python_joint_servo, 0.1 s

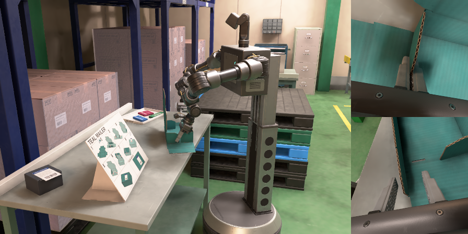R joints 43 58 -75 124 -38 -12 49, 377 -166 907, 13 69 -71, 99 -14 5, 44. L joints 84 15 -123 110 -54 -46 -8, 503 119 875, 48 -6 -87, -13 -99 0, 3. Torso joints 827. Base. Camera 915 1908 1589, -21 -93 -30, -97 22 -1
right.servo_j([0.753, 1.010, -1.311, 2.156, -0.665, -0.204, 0.853])
right.gripper.move(0.044)
left.servo_j([1.465, 0.267, -2.155, 1.921, -0.947, -0.801, -0.144])
left.gripper.move(0.003)
torso.move(0.827)
base.move(0.000, 0.000, 0.000)

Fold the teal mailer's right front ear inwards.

right.servo_j([0.806, 0.932, -1.303, 1.992, -0.722, -0.115, 0.849])
left.servo_j([1.454, 0.265, -2.162, 1.914, -0.934, -0.825, -0.153])
left.gripper.move(0.000)
